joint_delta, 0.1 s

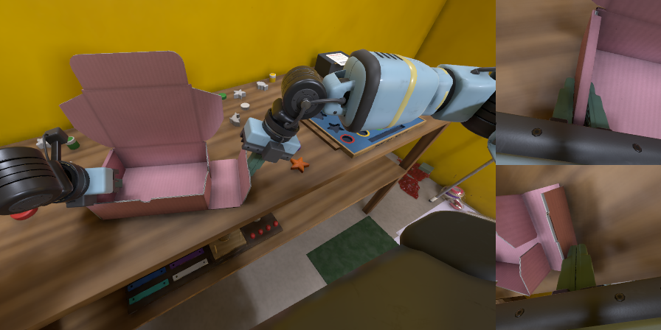R joints 126 54 -94 116 -85 63 -102, 496 -164 47, 13 40 -91, -26 -87 -43, 0. L joints 127 41 -104 109 58 -58 61, 607 142 23, 56 -18 -81, -32 -95 -1, 12. Torso joints 308. Base. Head -24 48. Camera 213 -34 407, 61 -27 -74, -41 -91 0

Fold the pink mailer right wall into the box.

R563422492462531564544515 L484502493505453512527499 T495 B500500500
